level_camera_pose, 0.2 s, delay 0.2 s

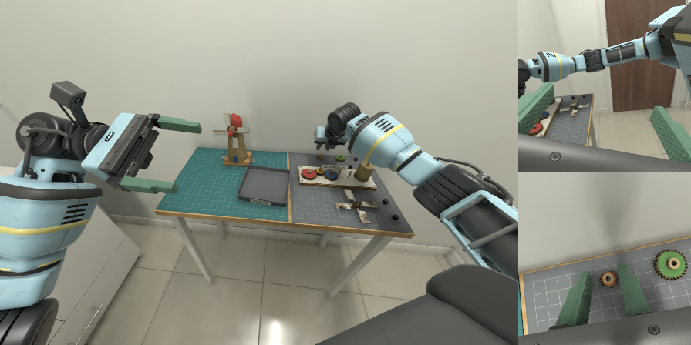R 269 399 615, 5 85 53, 99 0 -10, 30. L -126 165 233, 99 7 -11, -13 31 -94, 110. Head -17 41. Camera 462, 0 66 75, 100 0 0
R567600404505585553599500490030 L468541308599507489487531406110 E500500

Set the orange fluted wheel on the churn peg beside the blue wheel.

R567601404505585553599500489030 E499500
